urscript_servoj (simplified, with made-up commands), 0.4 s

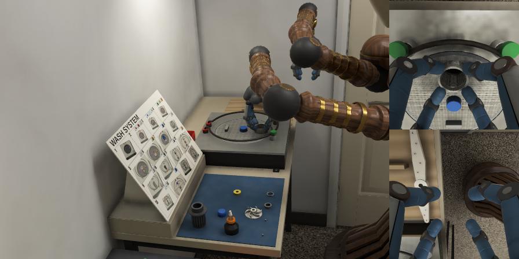R joints -44 113 56 135 50 95 -49, 362 -392 1047, 0 0 -100, -63 78 0, 68, tips 0 -43 179, 44 1 178, 0 44 179, -44 0 179. L joints 23 109 -83 107 110 -91 35, 564 -38 960, 0 0 -100, -64 77 0, 47, tips 0 32 178, 34 0 178, 0 -35 179, -33 0 179. Torso joints 96. Camera 507 1494 1679, 19 -88 -43, -98 -17 -10
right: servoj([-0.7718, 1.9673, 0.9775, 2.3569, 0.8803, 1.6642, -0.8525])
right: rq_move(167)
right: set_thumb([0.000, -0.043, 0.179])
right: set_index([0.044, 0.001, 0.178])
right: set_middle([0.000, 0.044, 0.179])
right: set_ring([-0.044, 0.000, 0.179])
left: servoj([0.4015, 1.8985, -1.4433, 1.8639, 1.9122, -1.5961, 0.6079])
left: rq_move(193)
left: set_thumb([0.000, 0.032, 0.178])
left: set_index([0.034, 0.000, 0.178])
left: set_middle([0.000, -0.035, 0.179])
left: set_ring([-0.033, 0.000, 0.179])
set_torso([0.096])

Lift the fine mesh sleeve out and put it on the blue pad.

right: servoj([-0.7730, 1.9664, 0.9771, 2.3570, 0.8805, 1.6647, -0.8515])
right: rq_move(166)
right: set_thumb([0.000, -0.044, 0.179])
right: set_middle([0.001, 0.043, 0.179])
left: servoj([0.4717, 1.9598, -1.3517, 1.8011, 1.9936, -1.6808, 0.5291])
left: rq_move(212)
left: set_thumb([0.000, 0.020, 0.173])
left: set_index([0.016, 0.000, 0.170])
left: set_middle([0.000, -0.016, 0.170])
left: set_ring([-0.014, 0.000, 0.170])
